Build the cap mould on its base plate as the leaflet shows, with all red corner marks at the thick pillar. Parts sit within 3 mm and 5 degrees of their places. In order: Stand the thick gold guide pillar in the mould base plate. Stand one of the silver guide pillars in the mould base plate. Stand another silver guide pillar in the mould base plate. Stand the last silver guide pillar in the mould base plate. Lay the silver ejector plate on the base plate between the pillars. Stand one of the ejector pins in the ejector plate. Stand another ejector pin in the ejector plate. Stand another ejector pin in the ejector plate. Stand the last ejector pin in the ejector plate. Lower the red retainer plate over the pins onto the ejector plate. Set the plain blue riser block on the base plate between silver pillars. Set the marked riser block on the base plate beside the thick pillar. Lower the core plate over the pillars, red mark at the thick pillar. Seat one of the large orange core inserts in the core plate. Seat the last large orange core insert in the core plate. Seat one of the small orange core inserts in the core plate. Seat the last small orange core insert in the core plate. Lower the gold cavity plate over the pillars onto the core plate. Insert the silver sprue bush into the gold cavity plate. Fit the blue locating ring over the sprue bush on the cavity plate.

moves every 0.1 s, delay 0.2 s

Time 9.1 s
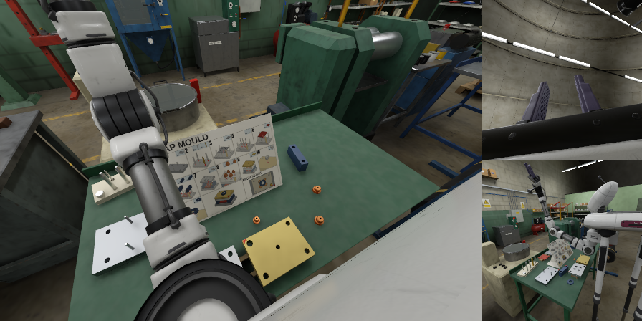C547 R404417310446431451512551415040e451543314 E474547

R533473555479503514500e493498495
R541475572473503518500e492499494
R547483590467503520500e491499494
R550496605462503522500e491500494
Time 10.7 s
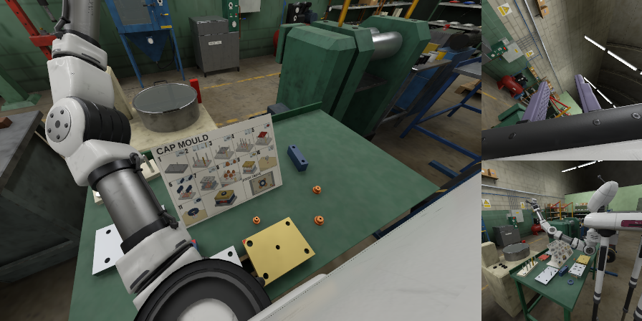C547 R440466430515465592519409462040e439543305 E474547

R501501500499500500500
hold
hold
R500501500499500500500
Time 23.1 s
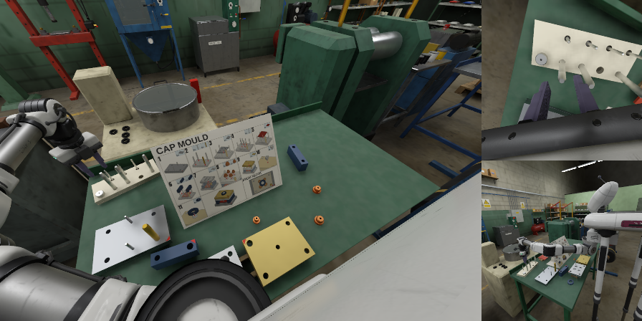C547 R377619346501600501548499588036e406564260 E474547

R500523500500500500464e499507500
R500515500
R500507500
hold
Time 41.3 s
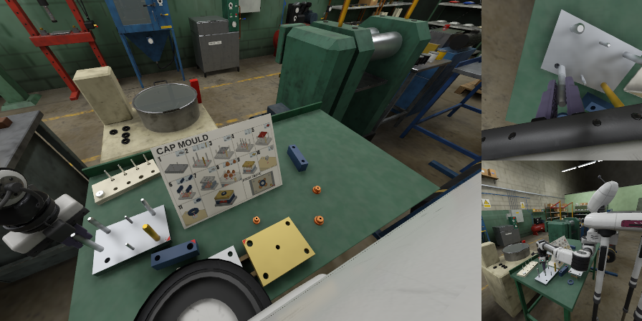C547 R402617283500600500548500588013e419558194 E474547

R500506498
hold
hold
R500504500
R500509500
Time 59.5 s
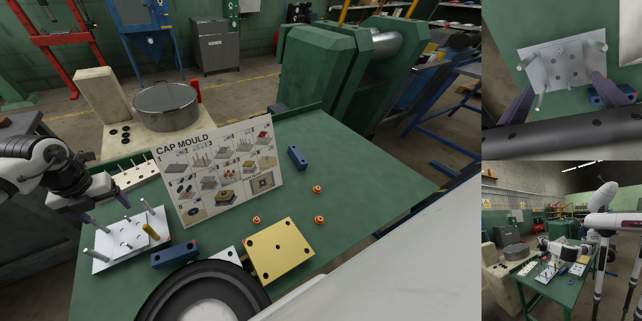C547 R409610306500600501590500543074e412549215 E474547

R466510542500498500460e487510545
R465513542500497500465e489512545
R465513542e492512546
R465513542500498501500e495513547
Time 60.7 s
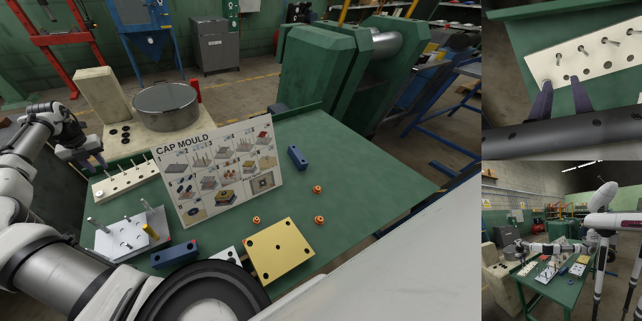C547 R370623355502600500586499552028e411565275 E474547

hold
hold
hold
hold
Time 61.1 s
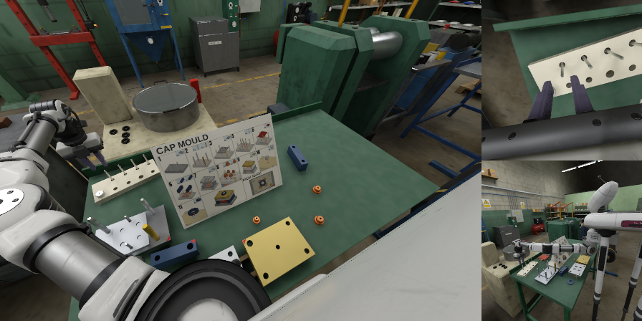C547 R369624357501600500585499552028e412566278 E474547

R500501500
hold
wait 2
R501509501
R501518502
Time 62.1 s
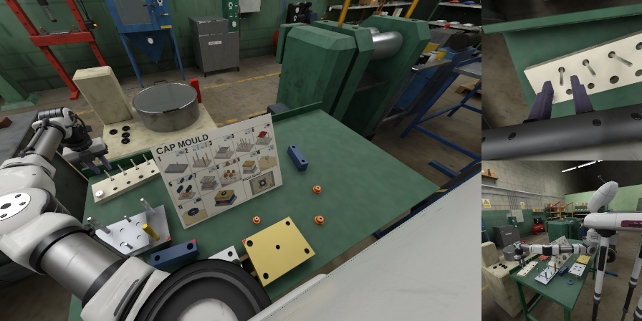C547 R369632357501600500585499552028e411570278 E474547

R500514500
R499506500
hold
hold
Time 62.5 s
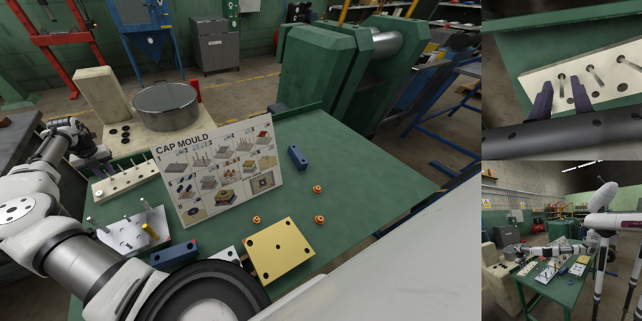C547 R369638357501600501585499552017e411572277 E474547

hold
hold
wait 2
R500490500
R501479500
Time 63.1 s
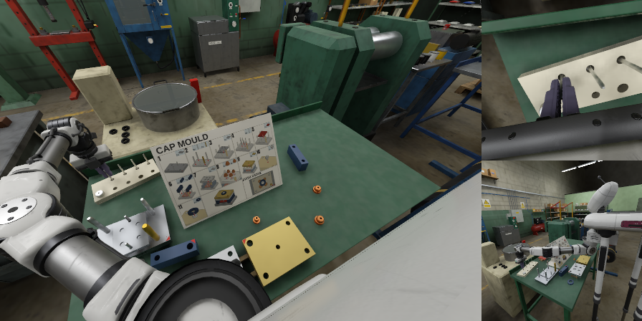C547 R369637357501600501585499552005e411572277 E474547

R503470498
R507468496
R515469492
R524472485e493477472
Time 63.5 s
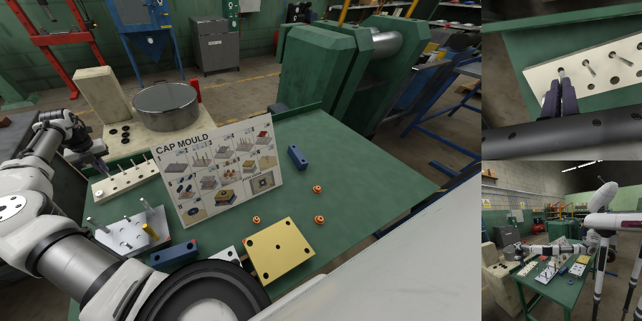C547 R371625356501600501585499552005e411567275 E474547

R533478476
R537485468
R538492462e493487451
R538496458499500499500e497486449
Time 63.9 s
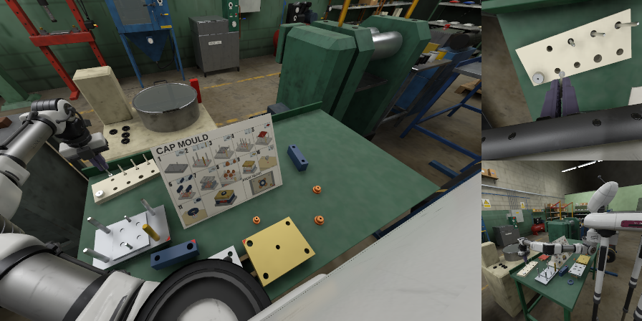C547 R384617345500600501586500552005e407559260 E474547

R538500455e499490451
R537502454e502492451
R536502454e505492452
R536502454e507493453
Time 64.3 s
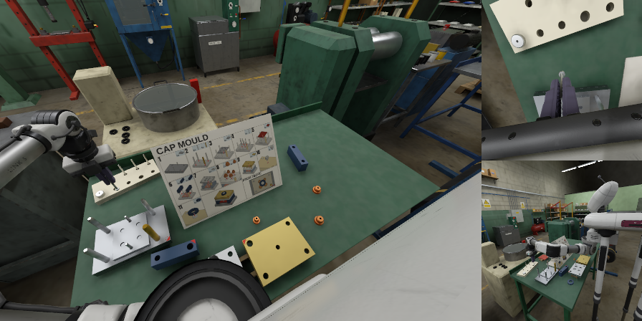C547 R399617327499600501586500552005e406554239 E474547

R536502454e509495455
R536504455e511496456
R534508457e512499459
R530512461e512501464
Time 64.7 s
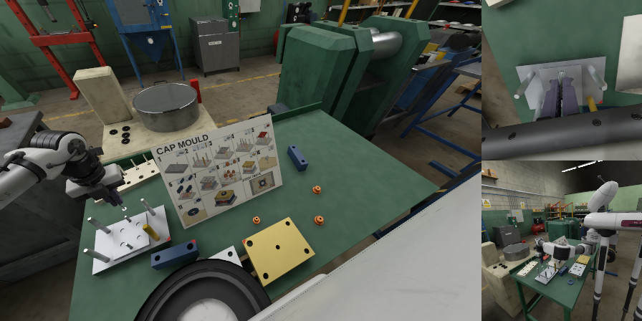C547 R412618310499600501585500552005e410552219 E474547

R522516472
R513518483
R506512493
hold
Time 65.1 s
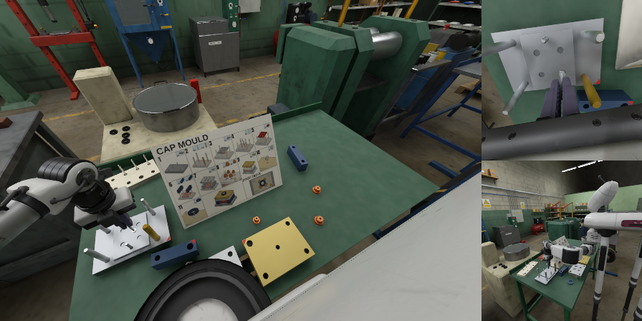C547 R421624297500600500585500552005e413554208 E474547

R500500500
hold
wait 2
R500505499
R500509499
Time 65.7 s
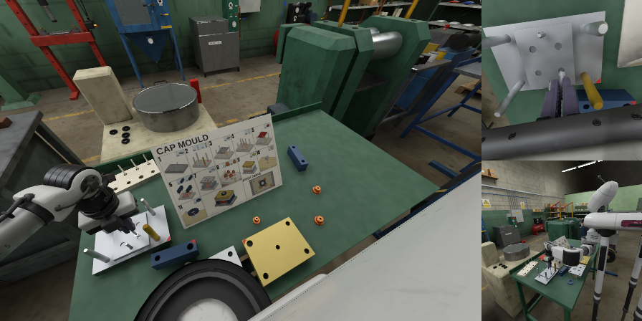C547 R422625297500600500585500552005e413554208 E474547

R500511499
R500510499
R500509500
R500508500
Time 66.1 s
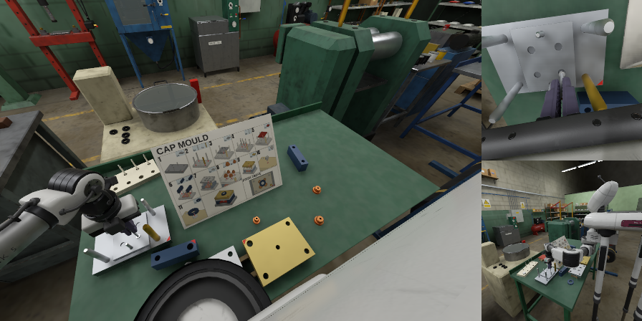C547 R422629296500600500586500552005e413556207 E474547

R500505500
hold
hold
R499502500500500500513
hold
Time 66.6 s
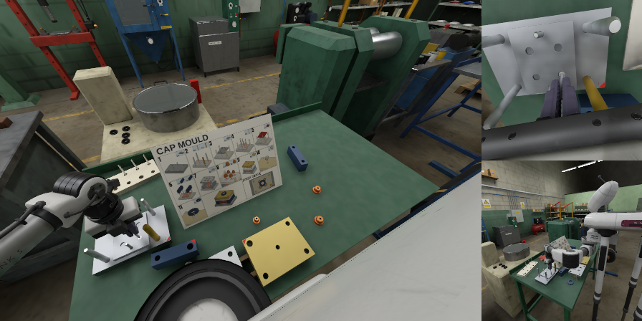C547 R422631297500600500586500552005e412557208 E474547

hold
hold
hold
hold
hold
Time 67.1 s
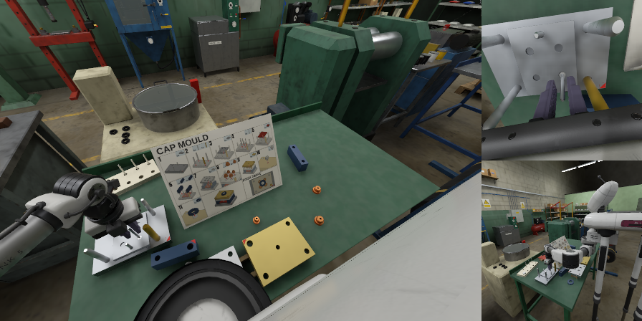C547 R422632296500600500586500552018e412558208 E474547

hold
R500486500e503490499
R500471500500500500510e506482498
R500461500
R500461502
R496467508
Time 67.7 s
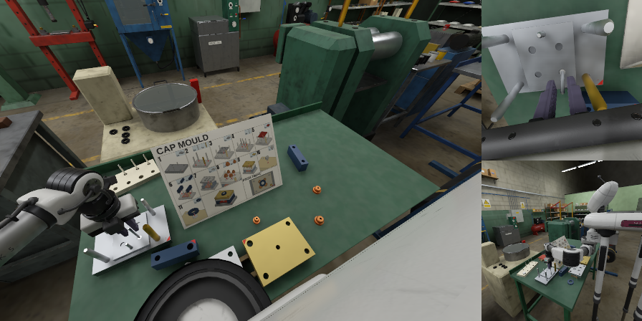C547 R422623296500600501585500552018e414552207 E474547

R491476515
R483486526e492493525
R476494536e488497535
R472502543e486503543
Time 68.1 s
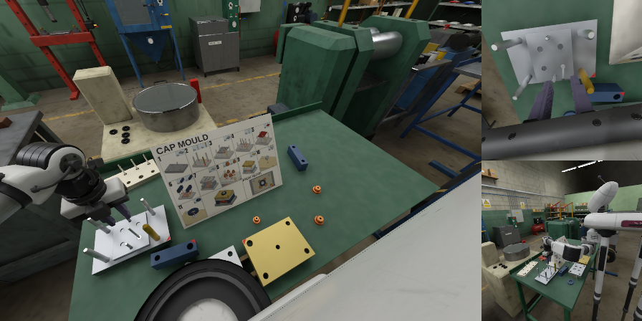C547 R418610303500600500586500552028e413548212 E474547

R470508546e486509546
R469512547e488511547
R469512548e490512548
R469512548e493513548
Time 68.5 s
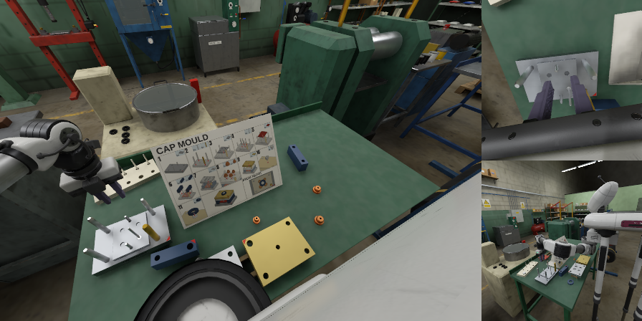C547 R408612319501600500586499552028e408550231 E474547

R469513548e496514549
R469513547e499516550
R469513547e503515551
R469513547e507515554
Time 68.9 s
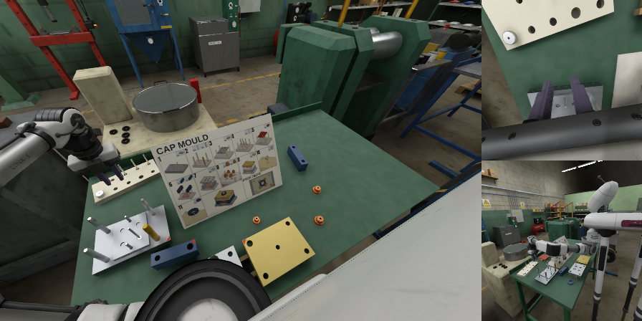C547 R394618341501600500586499552028e406556252 E474547

R470512546e511516555
R474510540e514514550
R479509531
R487505517
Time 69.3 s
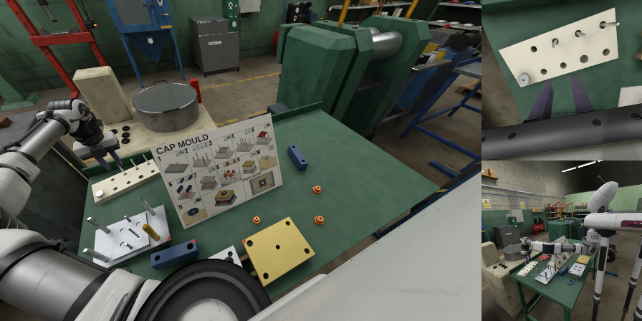C547 R383622358502600500586499552028e411563275 E474547

hold
hold
R500500500
R500502501
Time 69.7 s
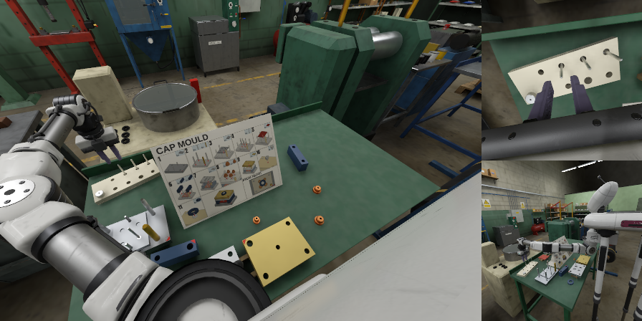C547 R379623365501600500586499552028e413564281 E474547

R500509501
R500517499
R500522499
R499524500
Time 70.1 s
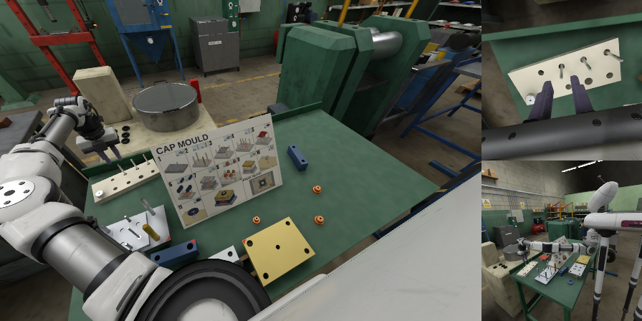C547 R379626365501600500586499552028e413566281 E474547

R500523500
R500521500501500500472
R500514500
R500507500500500500500
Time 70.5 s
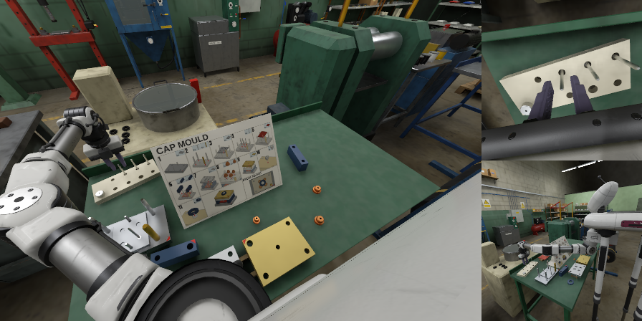C547 R379635365501600500586499552028e412571281 E474547

hold
hold
hold
hold
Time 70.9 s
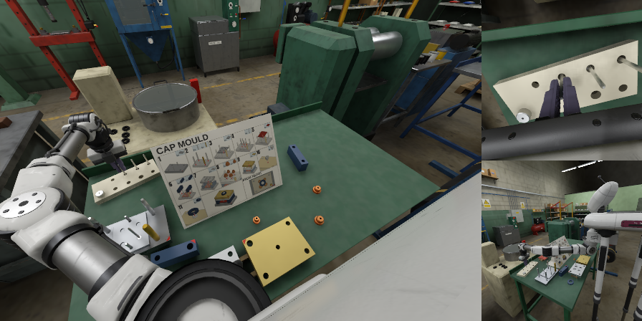C547 R379638365501600501585499552005e412573281 E474547

hold
R500489500e500492501
R500479500e501486499
R502473497e499484496
R503475492e497486489
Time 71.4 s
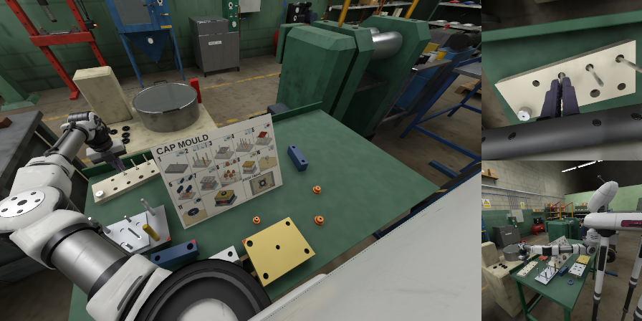C547 R379633365501600501586499552005e413570281 E474547

R508477482e492483475
R513481469e488482461
R518485457
R522490450
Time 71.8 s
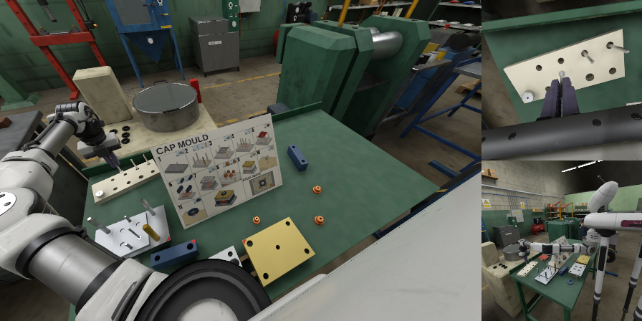C547 R382625357500600501586500552005e409563270 E474547

R523492448e493486441
R523493447e497487445
R524493447e501487446
R524494447499500499500e505488445
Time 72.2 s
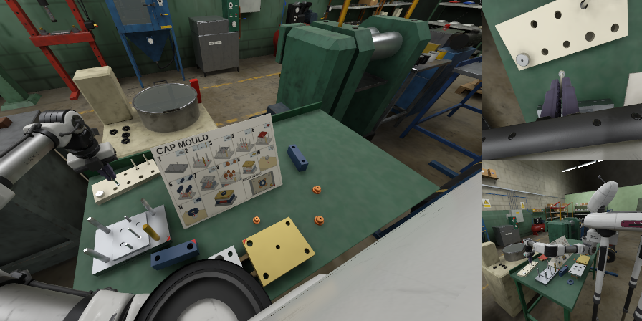C547 R392620333500600501586500552005e406557246 E474547

R523494447
R524495447
R525497447e514493448
R525499449e517493450
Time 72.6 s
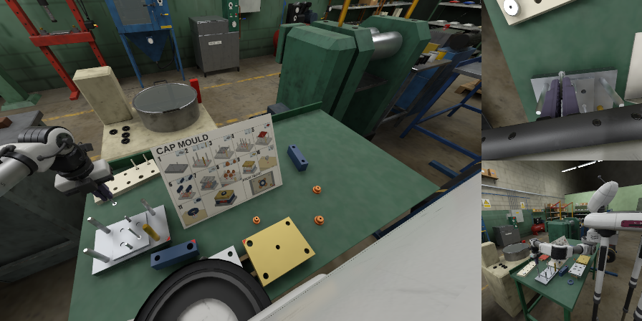C547 R402618311500600501586500552005e409553224 E474547

R522504455e517497457
R518510464e514503466
R512518476e508507479
R507522486
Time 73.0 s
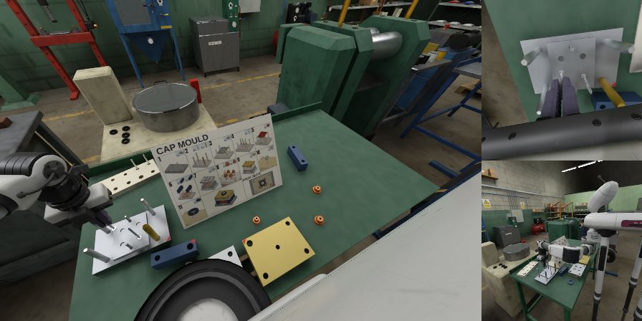C547 R409619295500600500586500552005e415552205 E474547

R503515494
hold
R500500500
hold
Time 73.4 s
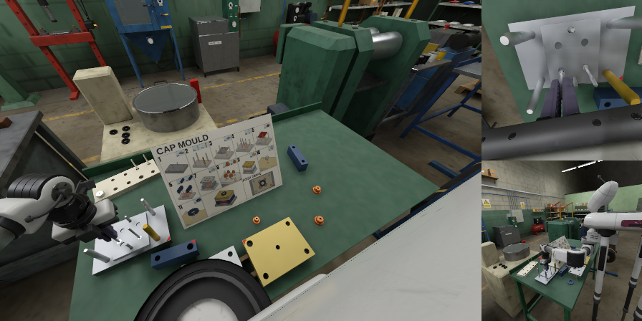C547 R411626291500600500586500552005e416555202 E474547

R500501500
R500505500
R500509500
R500510501
R500510500
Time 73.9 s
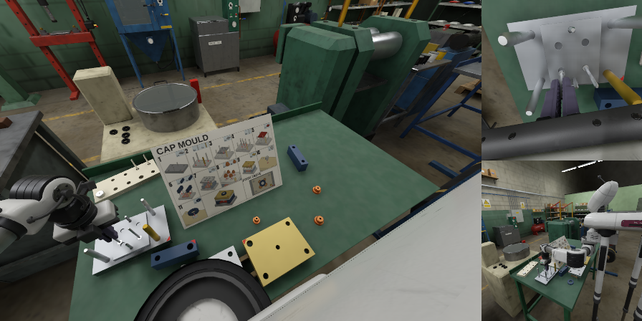C547 R411627291500600500586500552005e415556202 E474547

R500509500
R500508500
hold
R500502500
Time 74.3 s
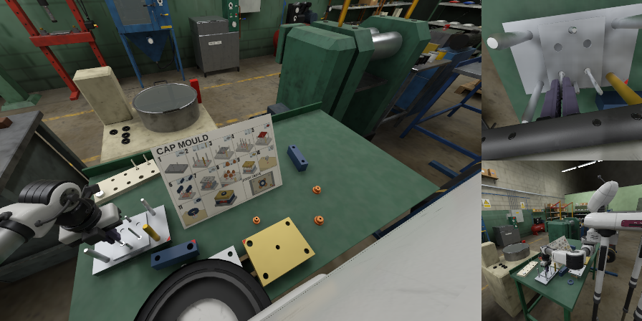C547 R411631292500600500586500552005e415558202 E474547

hold
hold
R500502500500500500513
hold
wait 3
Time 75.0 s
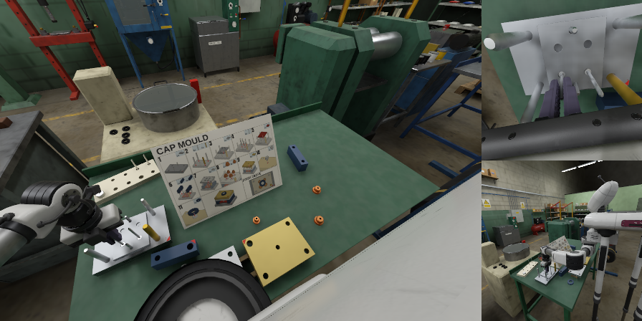C547 R411632292500600500586500552018e415558202 E474547

hold
R500500500
R500498500
R500487500
R500475500500500500510e505485499
R500466500e506481499
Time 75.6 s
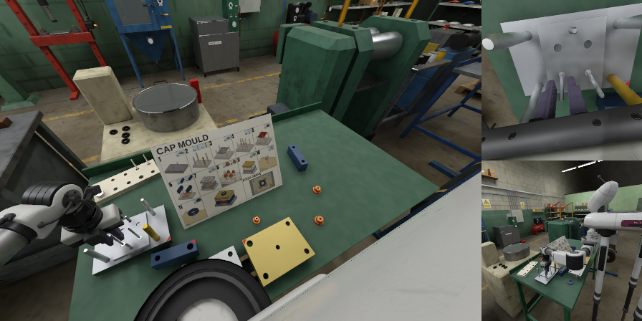C547 R411631292500600500586500552018e415557202 E474547

R500465501e505484500
R499471505e502487504
R497480511e498491510
R494488522e492494521
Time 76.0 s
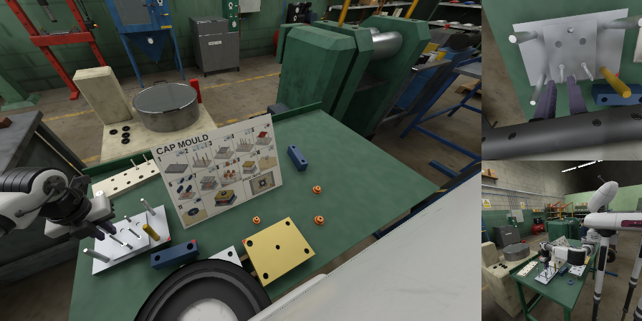C547 R411617292500600500586500552027e417550202 E474547

R490495533e486498532
R488502543e483502542
R486506548e483505547
R485508550e485507549
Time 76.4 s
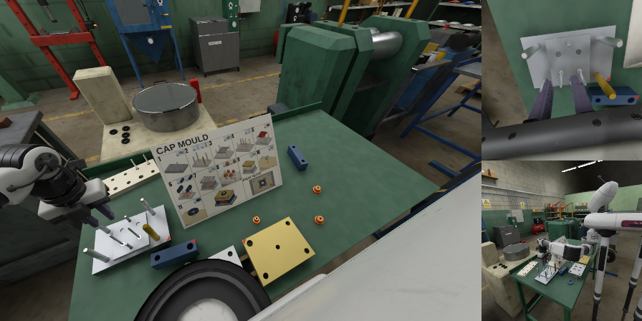C547 R408613305500600500586500552028e412549215 E474547

R485508551e488507550
R485508551e491509550
R485508551e494510550
R485508551e497511550
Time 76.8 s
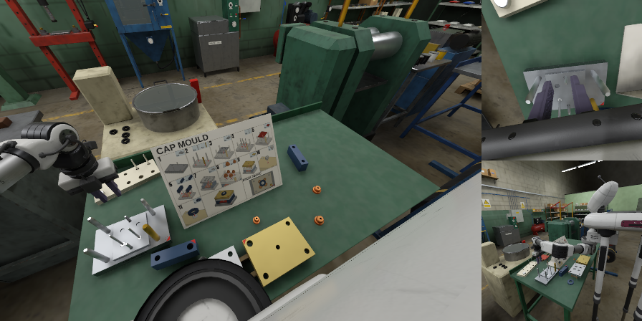C547 R402616323501600500586500552028e407552236 E474547

R485508551e500512551
R485508551e504511551
R485509551e507513553
R485508550e511513553
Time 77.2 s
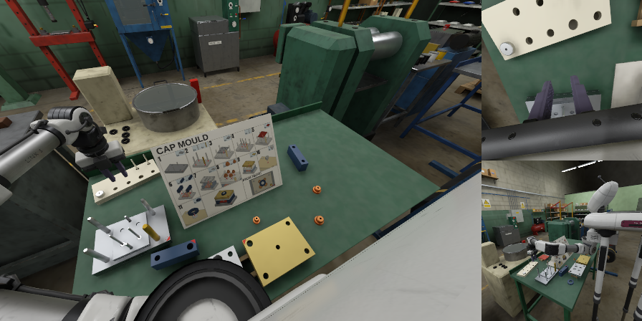C547 R397619345501600500586499552028e407557258 E474547

R485508548e515513552
R487506542501500501500
R490505533
R494503518
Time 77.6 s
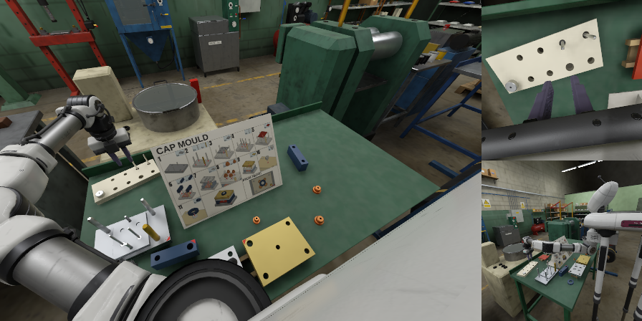C547 R391623367501600500586499552028e413562280 E474547

hold
R498500500
hold
hold
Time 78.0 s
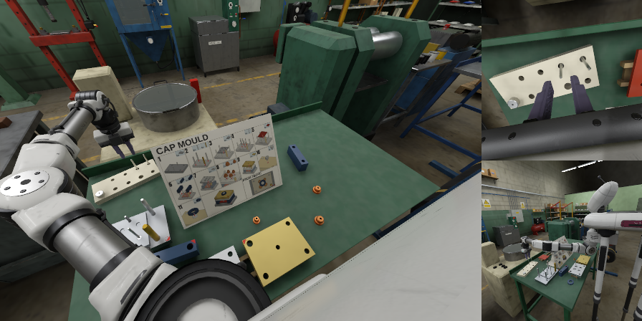C547 R389624372501600500586499552028e416564286 E474547

R500509500
R500518500
R500523500
R499523500
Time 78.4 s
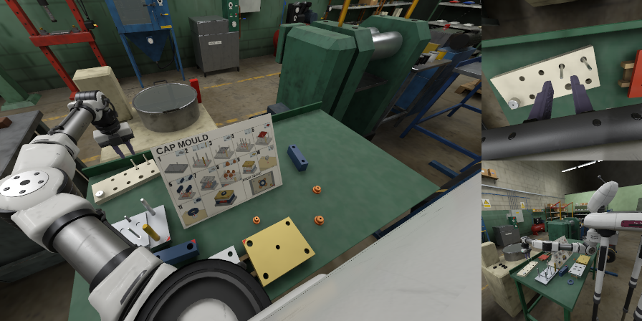C547 R389627372501600500586499552028e416566286 E474547

R500523500e500507499
R500521500501500500472e499506498
R500514500e499505498
Re499504500
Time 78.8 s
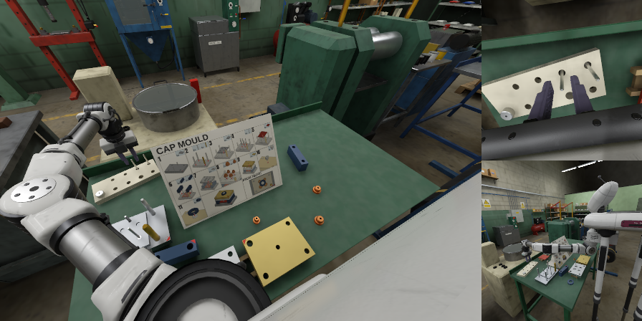C547 R389635372501600500586499552028e415569286 E474547

R500502500
hold
hold
hold
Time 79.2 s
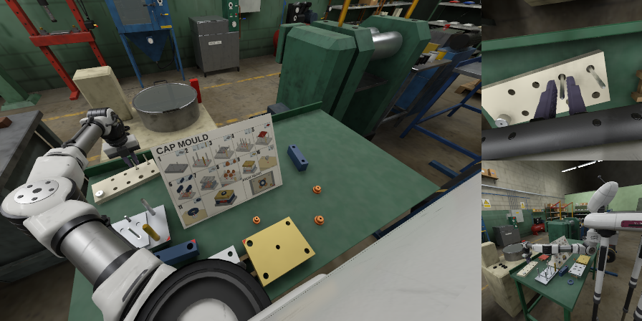C547 R389638372501600501586499552005e415571285 E474547

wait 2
R500490500
R501481500
R501476498
R503478495
